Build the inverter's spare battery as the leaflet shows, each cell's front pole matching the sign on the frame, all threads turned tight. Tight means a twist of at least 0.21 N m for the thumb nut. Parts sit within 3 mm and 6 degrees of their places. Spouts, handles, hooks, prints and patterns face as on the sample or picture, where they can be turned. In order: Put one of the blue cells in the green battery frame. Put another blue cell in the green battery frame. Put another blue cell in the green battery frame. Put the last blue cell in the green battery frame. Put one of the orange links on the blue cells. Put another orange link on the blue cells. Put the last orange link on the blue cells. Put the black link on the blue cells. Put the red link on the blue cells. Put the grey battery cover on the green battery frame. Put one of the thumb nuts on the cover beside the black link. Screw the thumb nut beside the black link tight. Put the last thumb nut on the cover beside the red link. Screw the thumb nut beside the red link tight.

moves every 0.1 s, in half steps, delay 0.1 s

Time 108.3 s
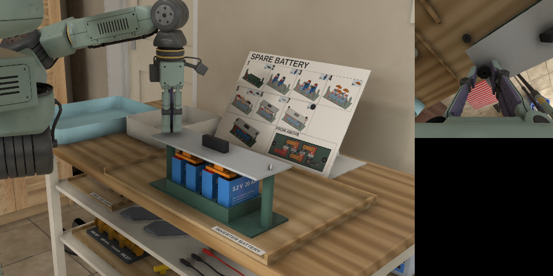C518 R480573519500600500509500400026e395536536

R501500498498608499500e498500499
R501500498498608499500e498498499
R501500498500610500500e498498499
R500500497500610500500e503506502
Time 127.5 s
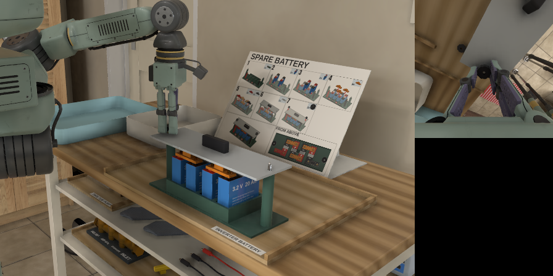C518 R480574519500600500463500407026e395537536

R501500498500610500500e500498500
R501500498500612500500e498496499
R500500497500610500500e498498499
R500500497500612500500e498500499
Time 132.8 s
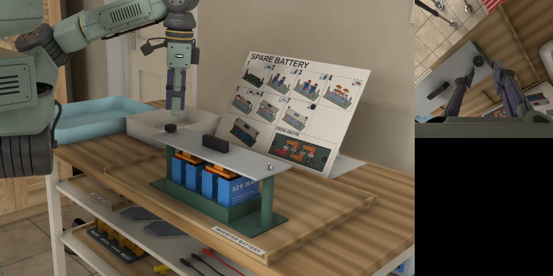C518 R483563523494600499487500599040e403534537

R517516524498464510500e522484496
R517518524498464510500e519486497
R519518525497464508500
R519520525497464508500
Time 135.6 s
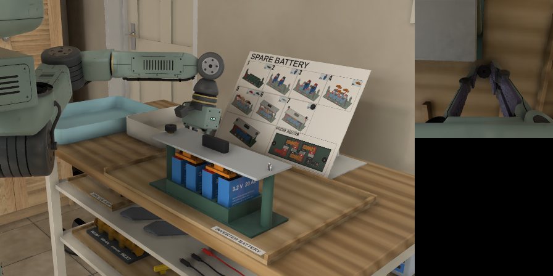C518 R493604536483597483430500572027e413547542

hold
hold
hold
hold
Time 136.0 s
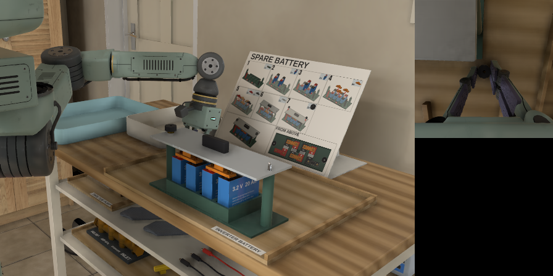C518 R493604536483597483430500572026e413547542

R500464500
R501428498
R501404496500498500500
R504398491500496500500e509446484
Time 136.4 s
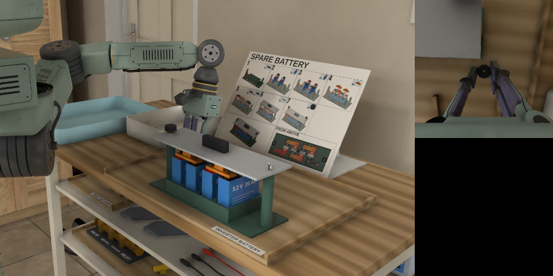C518 R493594536483597483430500572026e413543541

R509396484500494500500e514442480
R514400476500490500500
R520418465499486502500
R525440454499480502500
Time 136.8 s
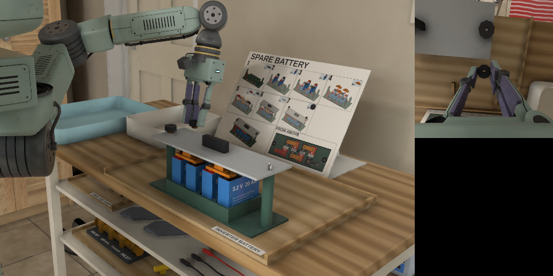C518 R495571532485597482426501567026e416532537

R531464441500474500500
R538478429500470500500
R543486418498466499500e531492495
R545488414498464499500e536500498
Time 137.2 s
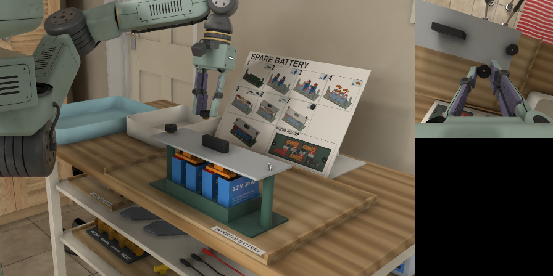C518 R502564518488597480414500551026e421525534

R546486413498462499500e542508500
R547484411500462500500e550514501
R547486411500462500500e551510497
R546490413498464499500e550504491
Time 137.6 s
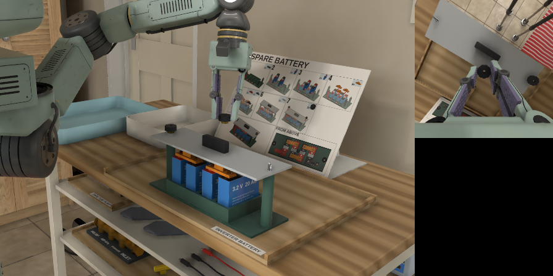C518 R513561498494597477403500525026e430526533

R546490413498462499500e554506489
R545492414498462499500e558512490
R546498413498462499500e565518487
R544504416500464500500e564512481
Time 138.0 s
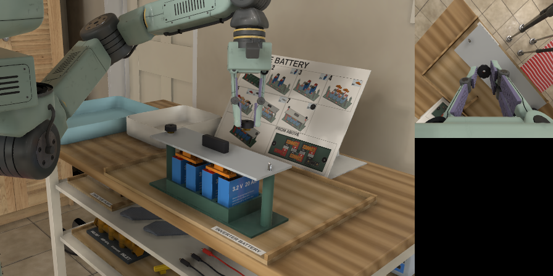C518 R523559479501597476400500497026e443527531

R540516425498468499500e553510483
R531526441498474499500e544520489
R520534465498484499500e528526498
R509534484e512522504
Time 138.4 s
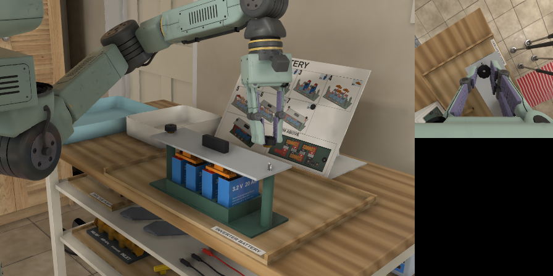C518 R531564464506597477403500475026e456532527

R502524497500498500500
R500510500
hold
R500500500
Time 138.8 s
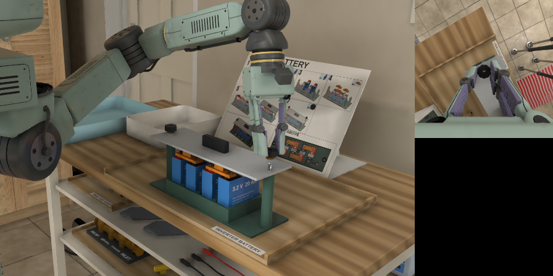C518 R531567463506597477403500474026e457533528

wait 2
R500506500
R502510501
R502514501
R500514500
R500514500
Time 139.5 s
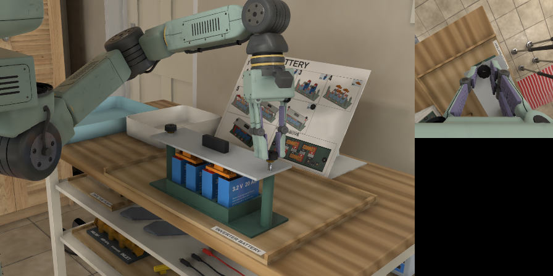C518 R531569463506597477403500474026e457534528

R500514500
R500512500
R499508502
hold
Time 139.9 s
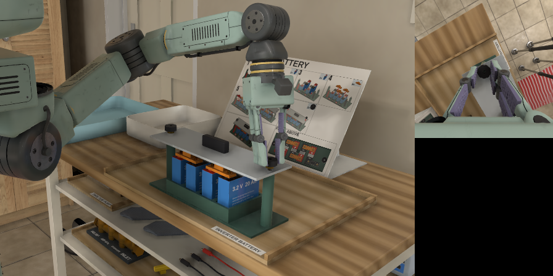C518 R531572463506597477403500474026e456536529

hold
R500504500500500500510
R500504500500500500508
hold
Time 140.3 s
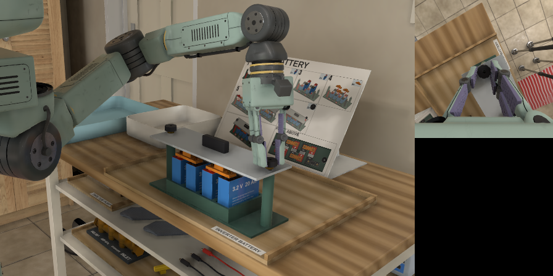C518 R531573463506597477403500474030e456536529

R500498500
hold
hold
hold
R501502498512500504500
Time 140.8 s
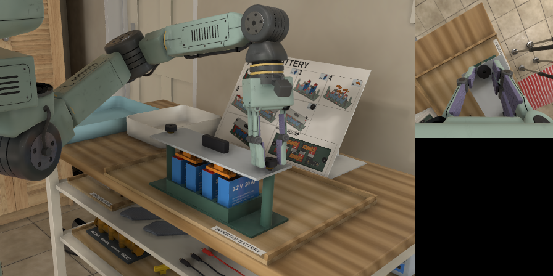C518 R531572463506597477403500474034e456536529

R501502496526500508500
R501500496533500508500
R500500497531498507500e535472464
R500500500518484505500e528498481
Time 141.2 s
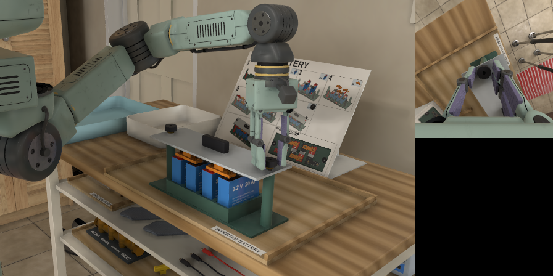C518 R531573463502600492403500474034e461529523

R501502498506466502500
R500500500500436500500e497492498
R498500499500410500500e499500502
R500500500500400500500e500500500
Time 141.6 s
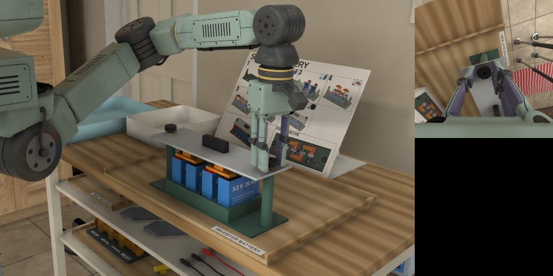C518 R531573463500600500414500449034e464528520

R500500500500396500500e500502500
R500500500500396500500e498498499
R500500500500396500500e502502501
R502500501500398500500e500498500
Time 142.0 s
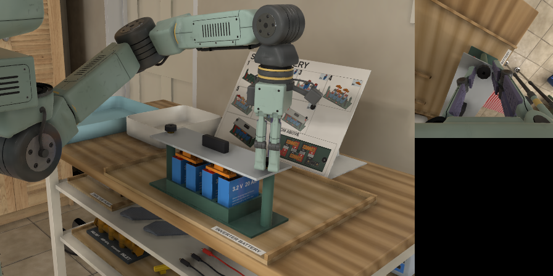C518 R531573462500600500474500404034e464528520

R500500500500398500500e500502500
R500500500500396500500e498498499
R500500500500398500500e502502501
R500500500500396500500e500498500
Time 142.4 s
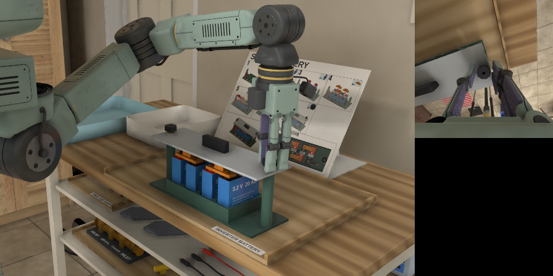C518 R531573463500600500548500412034e464528520

R500500500500396500500e502504501
R500500500500396500500e498498499
R500500500500400500487e502504501
R500500500500432500500
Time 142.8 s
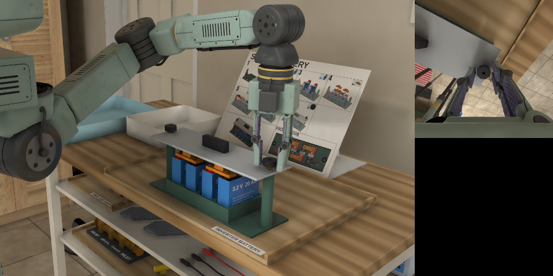C518 R531573463500600500596500472034e464528521

R500500500500464500500
hold
R500500500500498500500
hold
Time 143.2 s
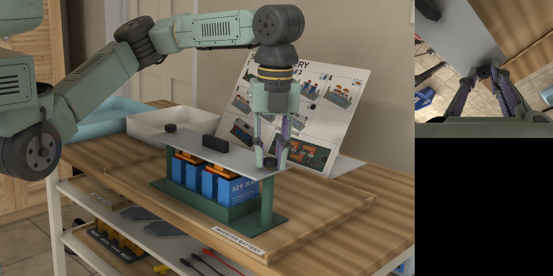C518 R531573463500600500600500505026e464528520

R500500500500500500492
R500500500500508500500
R500500500500546500500e511524505
R500500500500588500504
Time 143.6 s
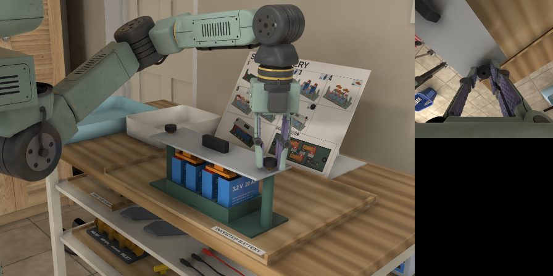C518 R531573463500600500600500498026e464528521

R500500500500606500500
R500500500500610500500
R500500500500612500500e510522502
R500500500500610500500e504510501
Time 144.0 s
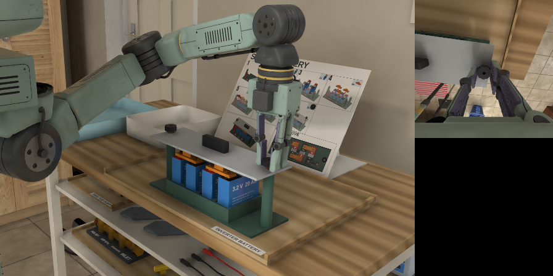C518 R531573463500600500569500427026e467535522

R500500500500610500500e504508501
R500500500500610500500e500500500
R500500500500610500500e500498500
R500500500500612500500e497496500
